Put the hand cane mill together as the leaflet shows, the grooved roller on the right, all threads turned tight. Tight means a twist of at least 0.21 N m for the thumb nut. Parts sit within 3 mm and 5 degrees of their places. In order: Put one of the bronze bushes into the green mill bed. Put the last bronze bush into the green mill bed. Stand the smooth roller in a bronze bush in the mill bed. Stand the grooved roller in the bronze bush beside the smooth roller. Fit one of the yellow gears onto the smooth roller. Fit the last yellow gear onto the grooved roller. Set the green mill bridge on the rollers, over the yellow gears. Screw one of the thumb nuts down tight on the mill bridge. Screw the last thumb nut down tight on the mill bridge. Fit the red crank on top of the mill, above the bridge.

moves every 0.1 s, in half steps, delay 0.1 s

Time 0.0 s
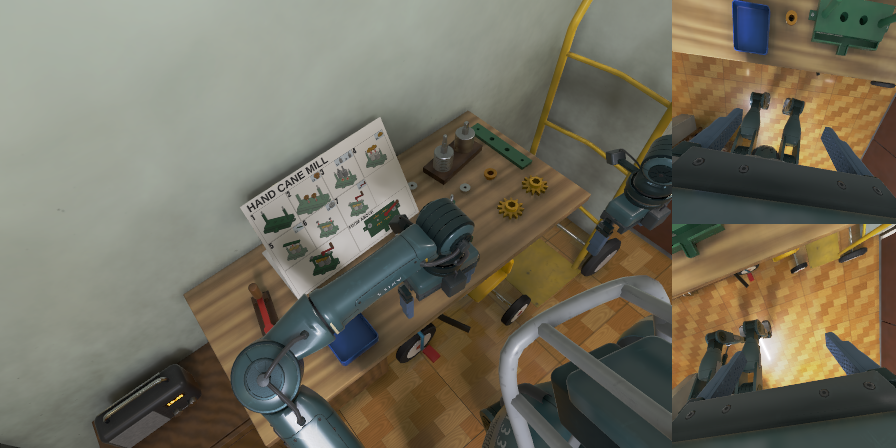C555 R610702364500600500586500550110e666634316 L520686332500600500587500550110e460644289

hold
B501498501
B505494502
B510488503
B515482505
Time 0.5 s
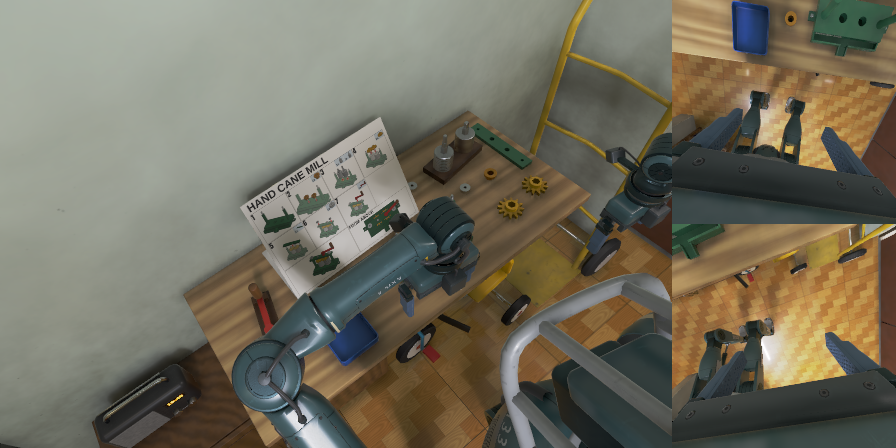C555 R610701366500600500586500551110e666634317 L521686333500600501587500550110e460644290

B520477507
B524473509
B526469510
B528466511
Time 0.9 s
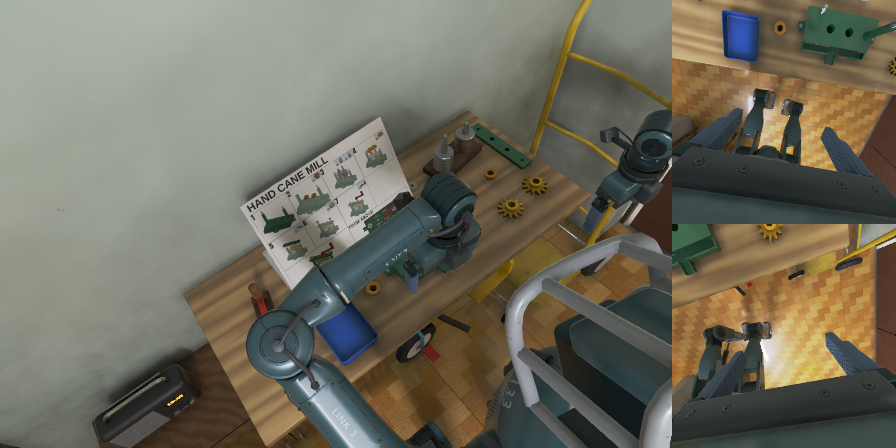C555 R612702380500600500585500553110e669633330 L524686345500600500585500552110e463644299

B530465511
B531464511
B530464511
B529466510
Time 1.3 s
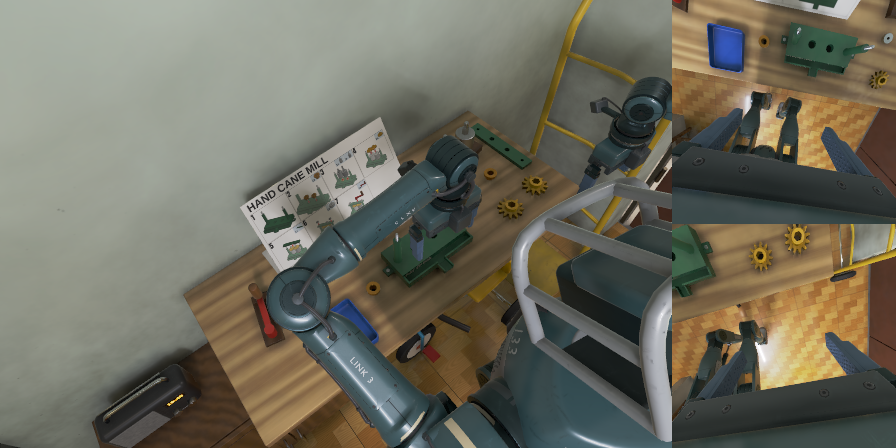C555 R615702400500600500583500555110e673633352 L527686363500600500584500555110e469644314

B527469510
B524472509
B520476508
B516481506
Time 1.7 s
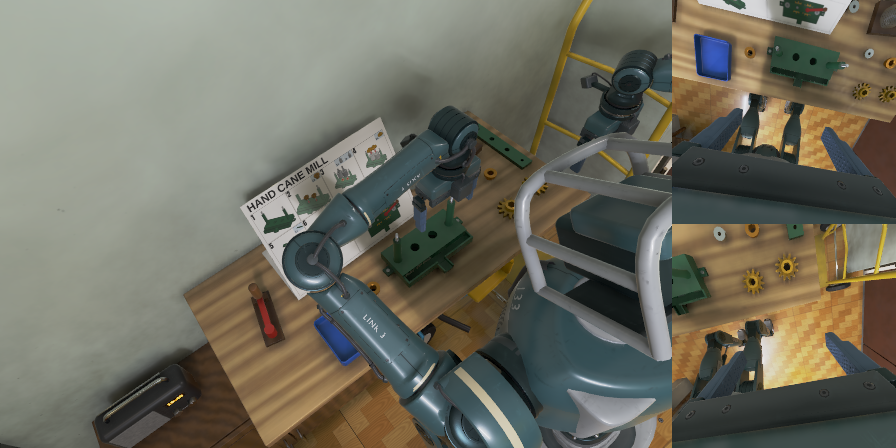C555 R616702418500600500582500558110e676633372 L530686378500600500582500557110e473644328

B511487504
B506493502
hold
hold
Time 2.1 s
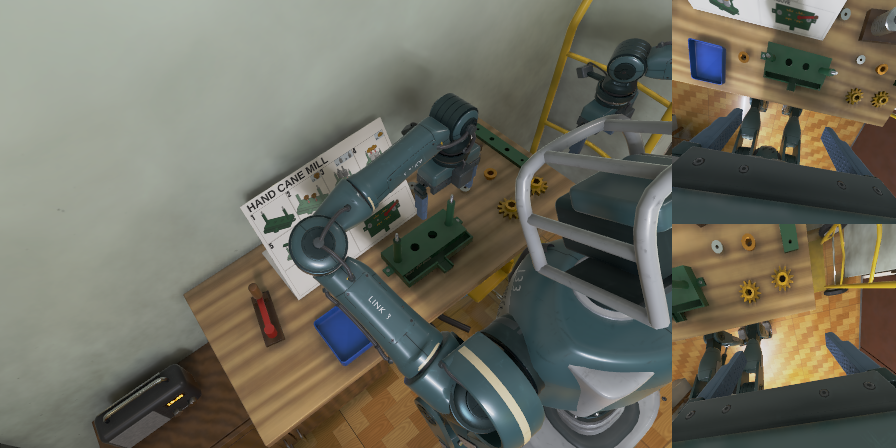C555 R617702425500600500581501559110e677634381 L531686384500600500581500558110e475644335

hold
hold
hold
L488500497500494500460
L475500494500484500460
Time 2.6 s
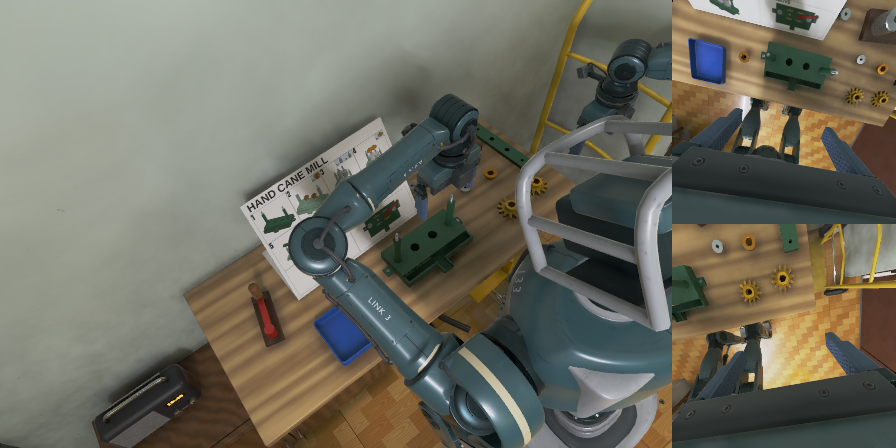C555 R617702424500600500581500559110e677634381 L531686383500600500581500558110e475644335

L453500489500470500460
L435502486500460500460
L423514484498452500500
L423530484498452500500
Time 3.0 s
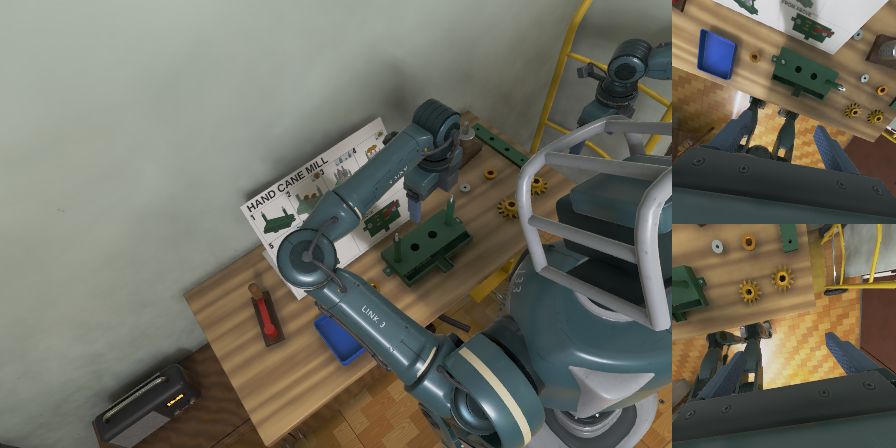C555 R617702424500600500581500559110e677634381 L522686381500600500568500573082e469645329

L435552486500458500500
L449570487500466502500e467528465
L459586490500474502500e474532475
L465596493500478500500e476540480
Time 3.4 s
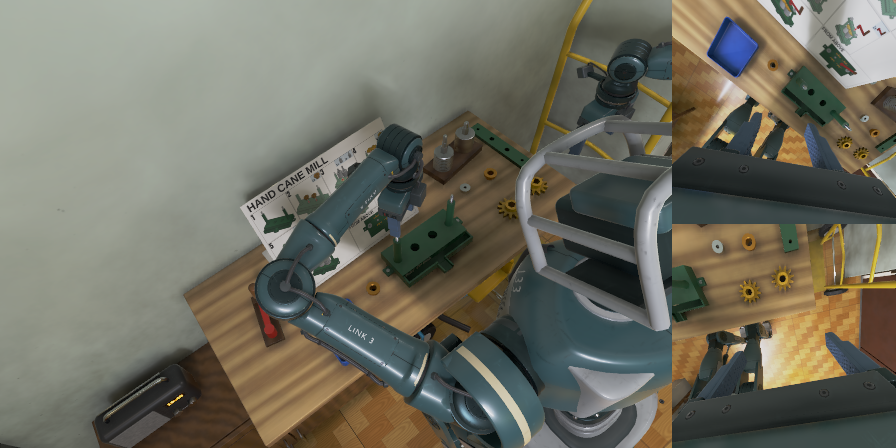C555 R617702424500600500581500559110e677633381 L508697378500600500543500590060e461650320

L469600493500480500500
L469600493500482500500
L471600493500482500500
L471600493500480500500
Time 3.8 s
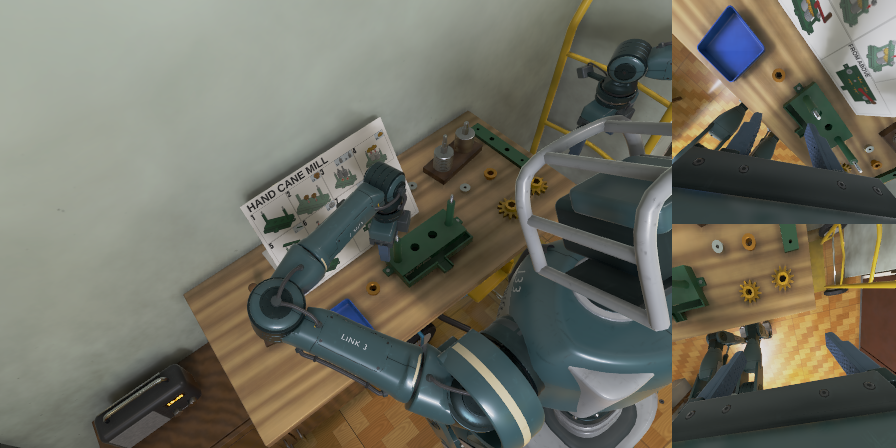C555 R617702424500600500581500559110e677634381 L500718377500600500528500596060e456660316

L469600493500480500500
L469598493500480500500e491542491
L473588493502482500500e495534493
L476574496502486500500
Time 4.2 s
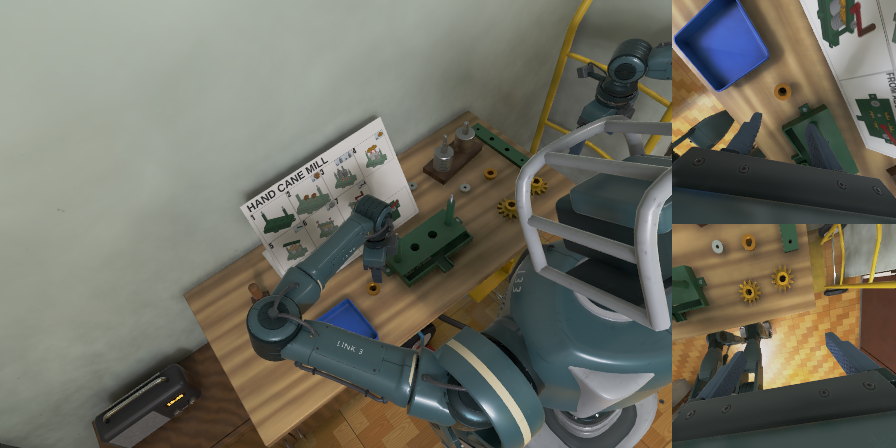C555 R617702424500600500581500559110e677633381 L494739375500600499514501599060e453670313

L482554496500490500500
L488534497500494500500
L496516498
L498504500500498502500
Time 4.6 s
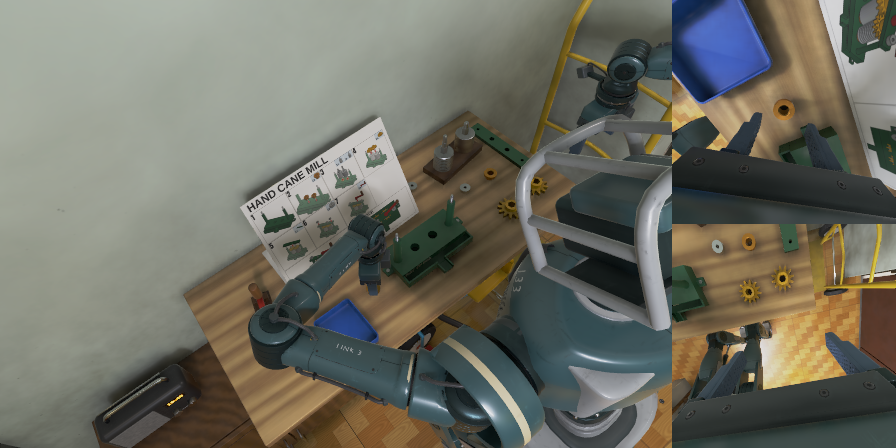C555 R617702424500600500581500559110e677633381 L490751374501600500506500600060e453675312

hold
L500500502500500500500
L500500500
L500502500
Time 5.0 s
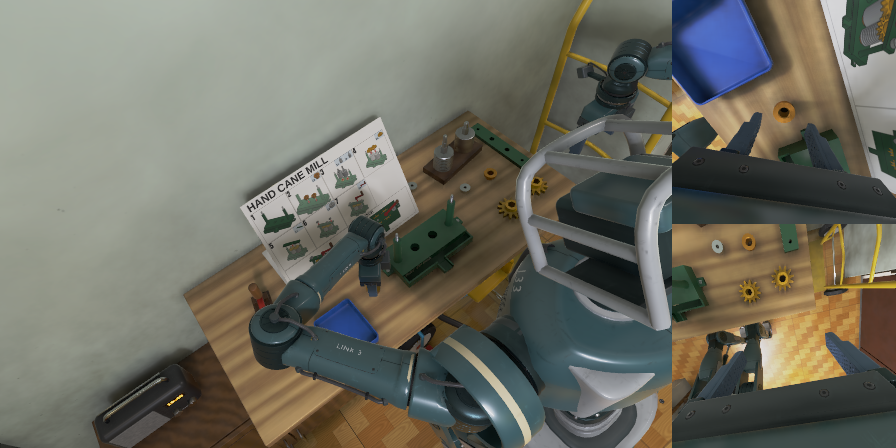C555 R617702424500600500581500559110e677633381 L490752374500600500505500600060e453676313

L500510500
L498522500
L496534500
L496542500
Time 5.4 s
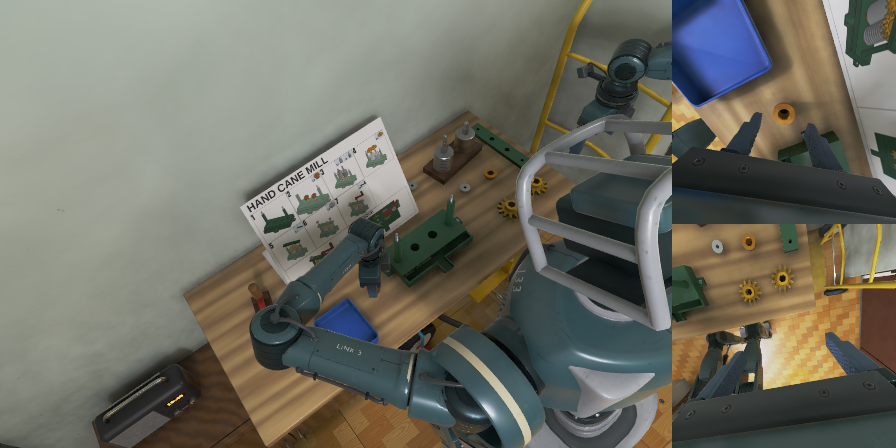C555 R617702424500600500581500559110e677633381 L489754374500600500505500600060e453677313

L498536500
L500524500
hold
hold
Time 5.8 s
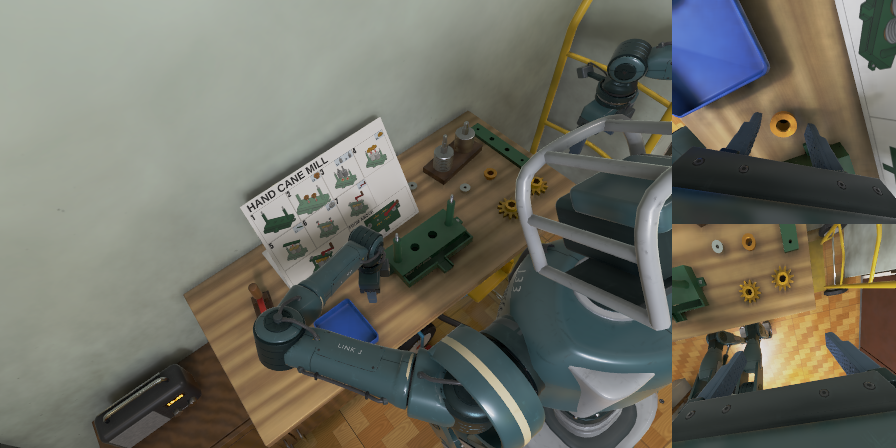C555 R617702424500600500581500559110e677633381 L489762374500600500505500600060e453680314

hold
L500500500500500500460
L500500500500500500460
L500500500500500500460
L500500500500500500460
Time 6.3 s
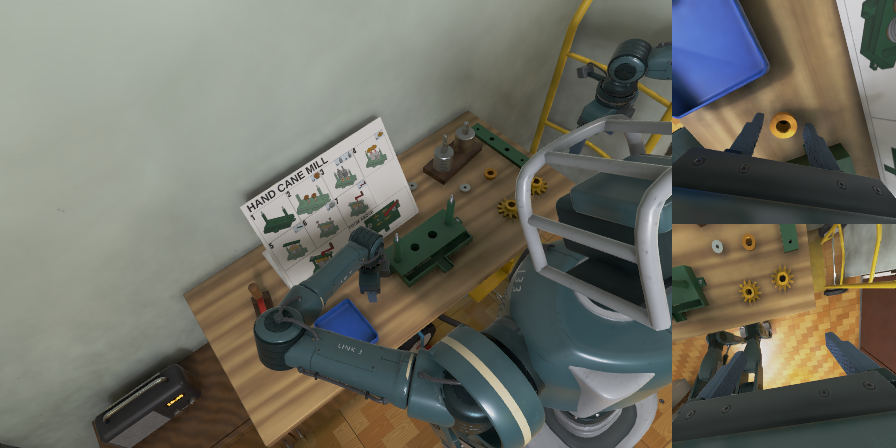C555 R617702424500600500581500559110e677633381 L489762374500600500505500600050e453681314

L500500500500500500460
L500500500500500500490
L500500500500500500490
L500500500500500500490
L500496500
L500490500
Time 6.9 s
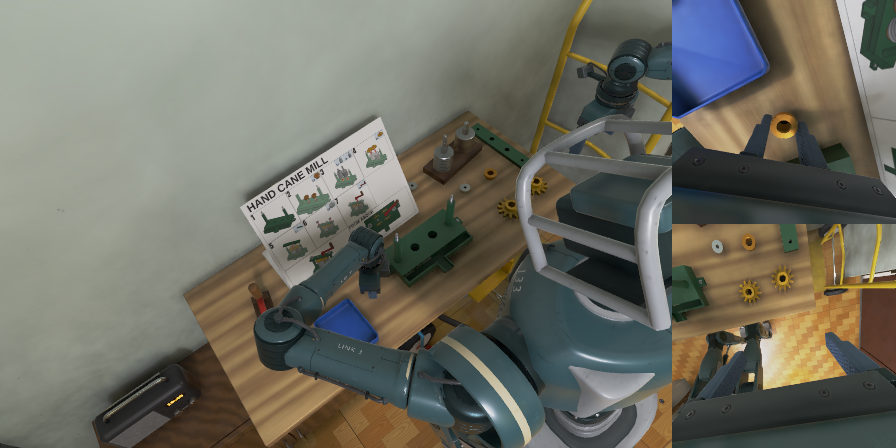C555 R617702424500600500581500559110e677633381 L489762374500600500505500600035e453681314

L506482499500498500500
L517474496500494500500
L535466493500488500500
L557462489500482500500
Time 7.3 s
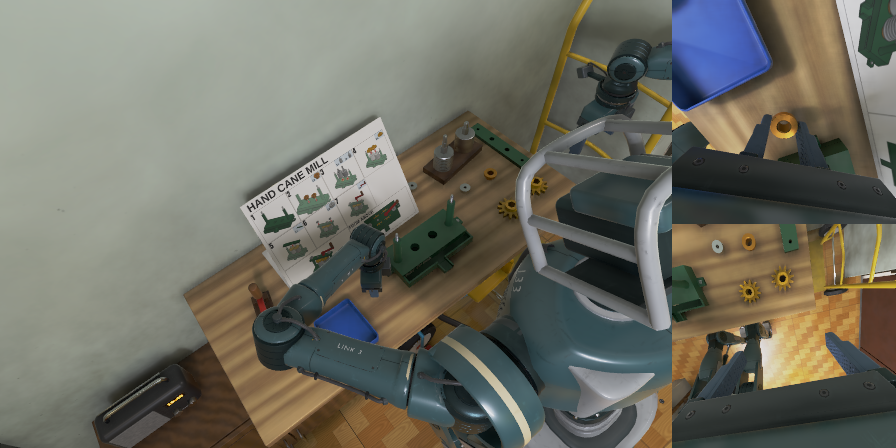C555 R617702424500600500581500559110e677633381 L491758374500600500503500600035e453679313

L575464493500476500500
L588464503500468500500e523484550
Re500502500 L587468518500460500500e532482565
L579472540500456500500
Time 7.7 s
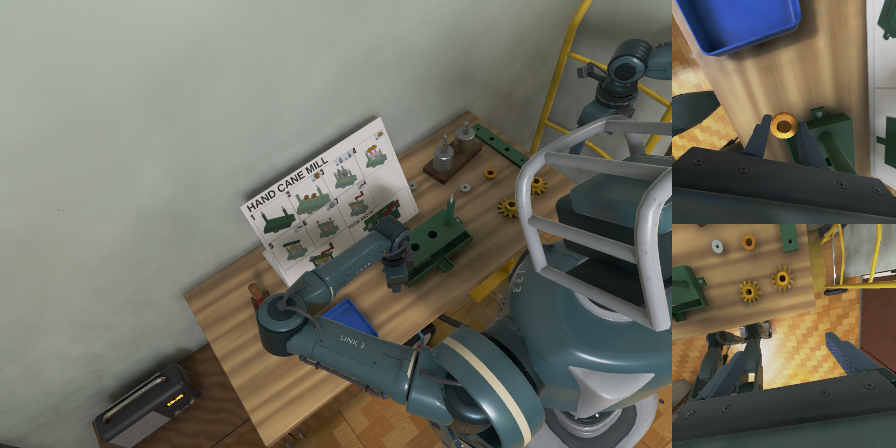C555 R617702424500600500581500559110e677634381 L505751373500600500486500599035e456676320

L560480564500456500500
L540494582500458500500
L520502588500462500500
L506510583500470500500
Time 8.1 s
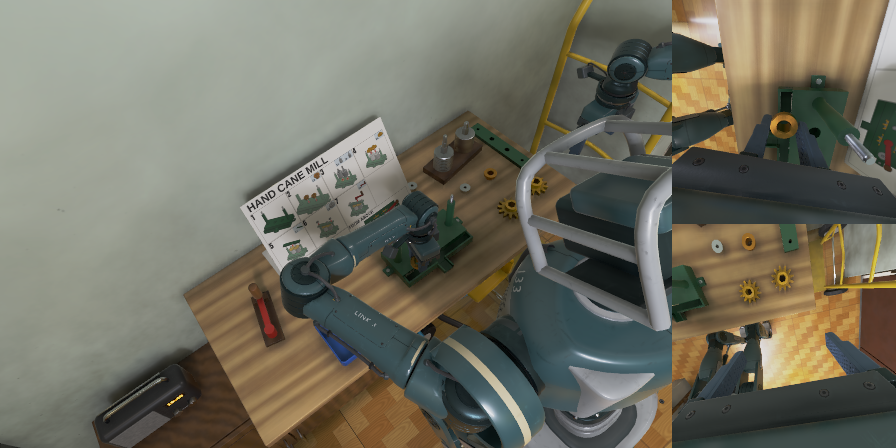C555 R617702424500600500581500559110e677634381 L519747385500600499455500590035e465675335

L498512566502478500500
L496510546502486500500
L495506526
L497504510502498500500
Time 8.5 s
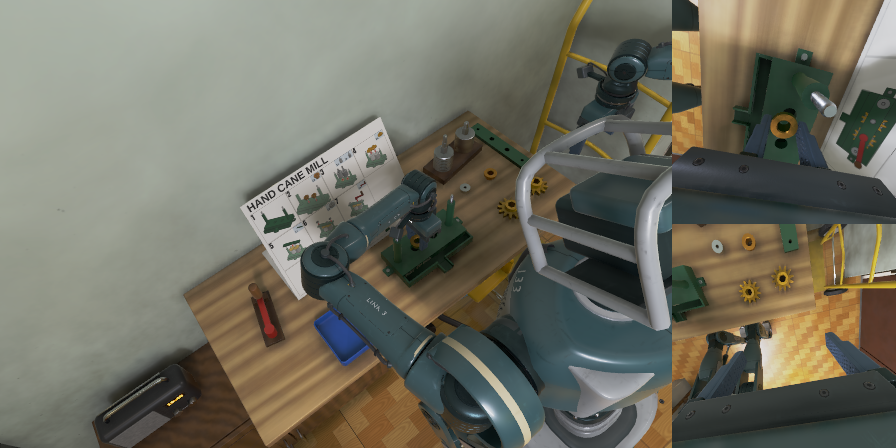C555 R617702424500600500581500559110e677634381 L519749400500600499440500580035e472678343

hold
L498500500500500500500
hold
hold
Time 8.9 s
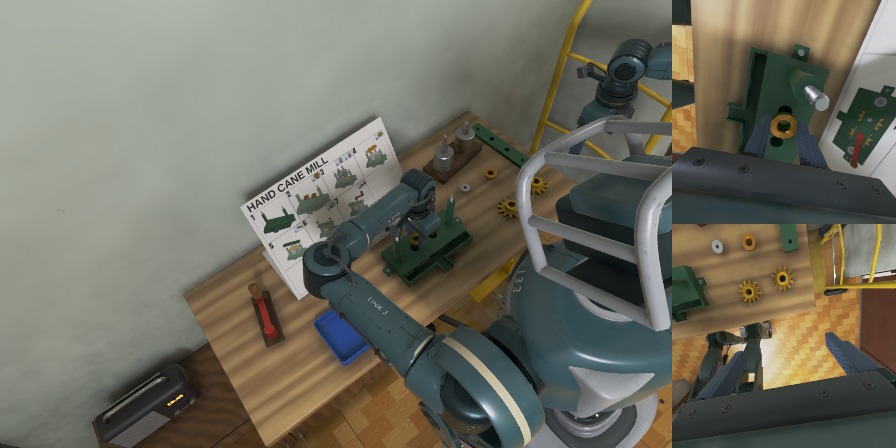C555 R617702424500600500581500559110e677634381 L519749401500600500440500580035e473678344

L500504498
L498510500
L496518500
L496524500
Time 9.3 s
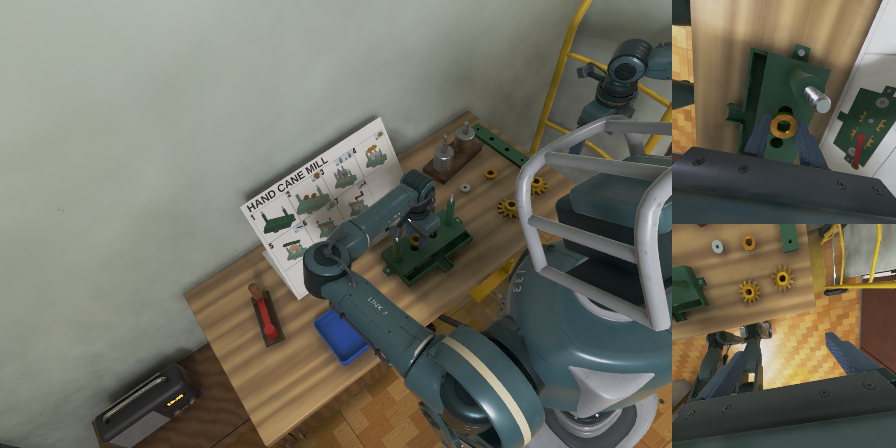C555 R617702424500600500581500559110e677634381 L519750401500600500440500580035e473679344

L498526500
L500526500
L500526500
L500528500
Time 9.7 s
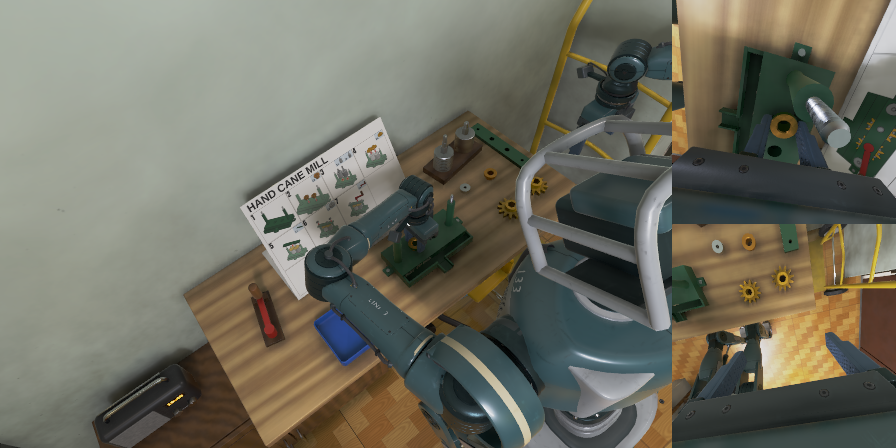C555 R617702424500600500581500559110e677634381 L518755401500600500440500580035e473681344

L500530500
L500528500
L500524500
L500518500
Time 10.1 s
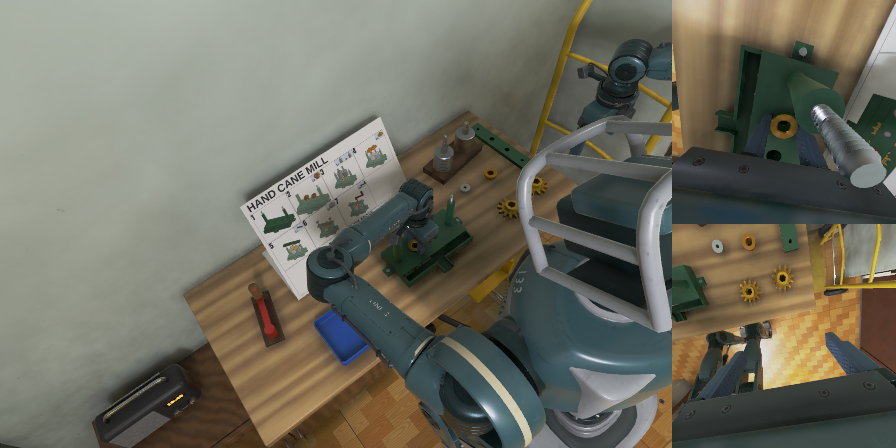C555 R617702424500600500581500559110e677633381 L518758401500600500440500580035e473683344

L500510500
L500504500
L500502500
hold
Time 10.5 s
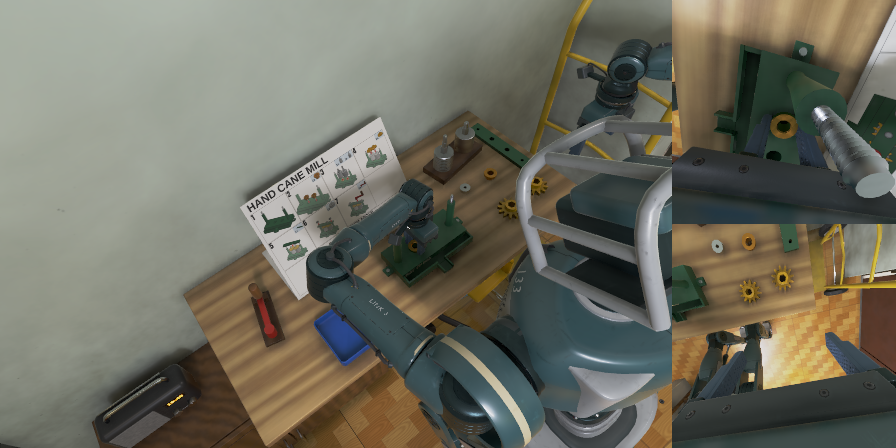C555 R617702424500600500581500559110e677634381 L518758401500600500440500580035e473683344

hold
L500502500500500500517
hold
hold
hold
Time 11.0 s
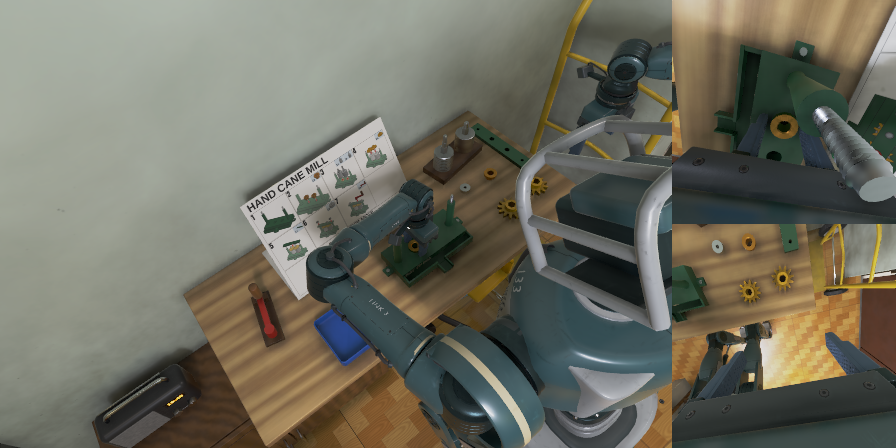C555 R617702424500600500581500559110e677634381 L518758401500600500440500580050e473683344

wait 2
L500498500
L500490500
L498474500
L496454498
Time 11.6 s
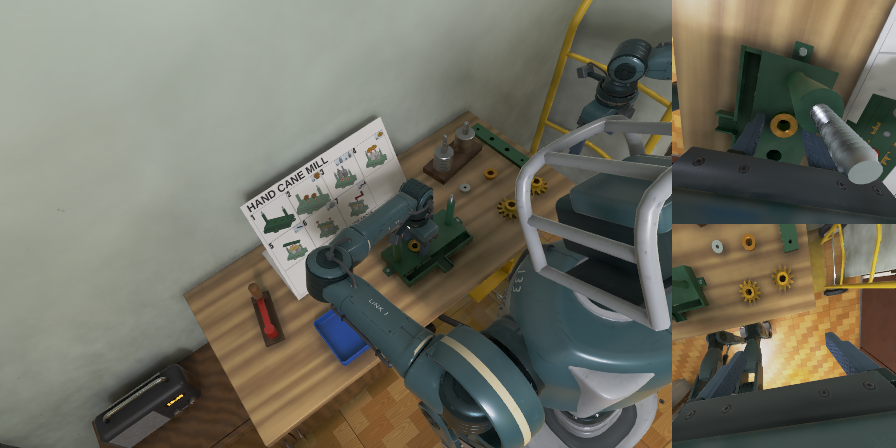C555 R617702424500600500581500559110e677634381 L518757401500600500440500580052e473683344

L489436491
L481422484
L472412477
L467406471e471446463
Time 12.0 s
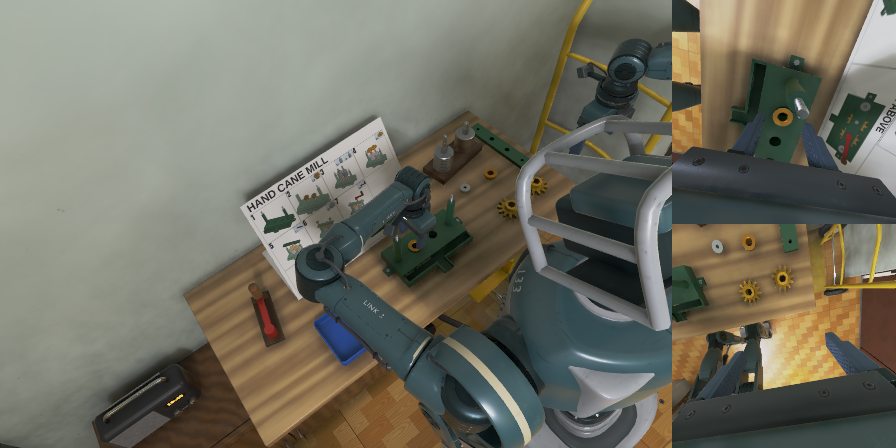C555 R617702424500600500581500559110e677634381 L516745399500600500440500580052e470676341

L465406468e472444457
L463408468
L463410466
L461410466
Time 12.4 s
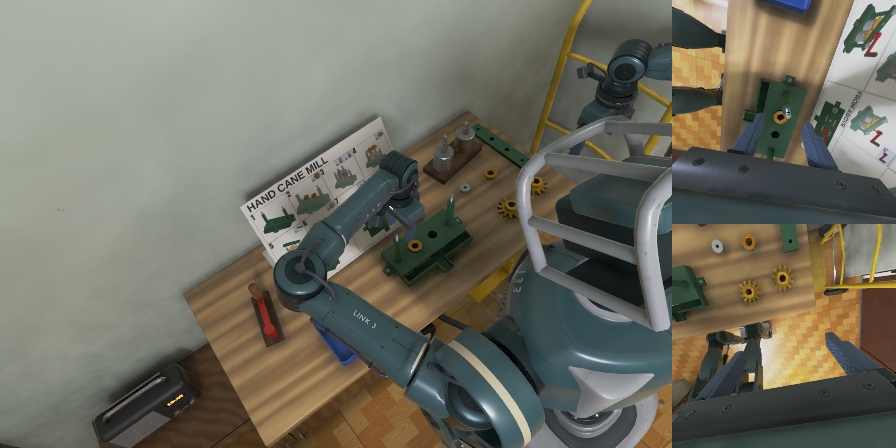C555 R617702424500600500581500559110e677634381 L507722392500600501440499580052e464665332

L458420462
L450436457
L441458448
L432476439
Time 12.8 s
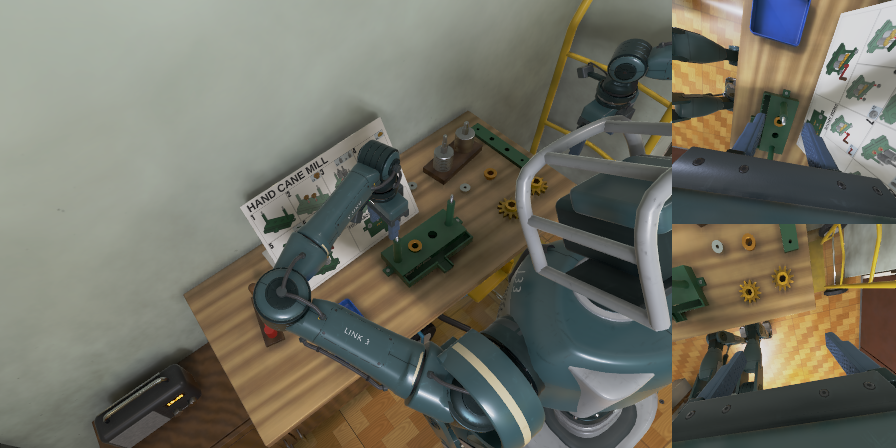C555 R617702424500600500581500559110e677634381 L498706383500600501440500580052e459658320

L424490434
L422498432e473508409
L422500430
L423500428
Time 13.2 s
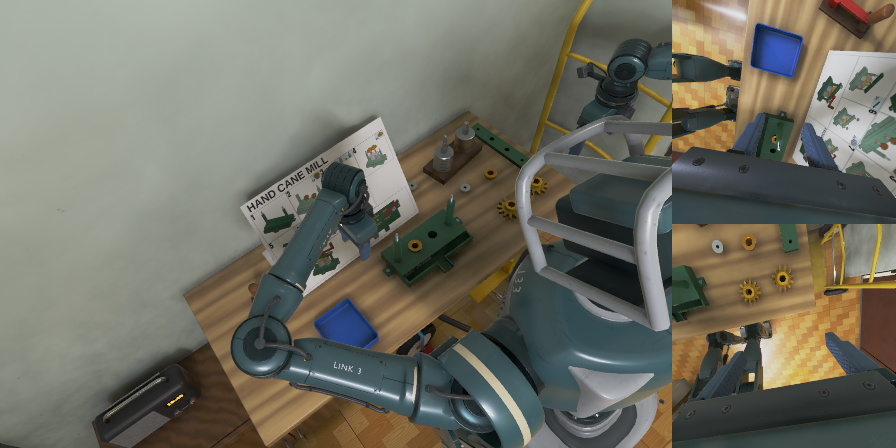C555 R617702424500600500581500559110e677634381 L482704369500600501440500580052e452659302

L420500430
L420502430
L426500435
L435500441
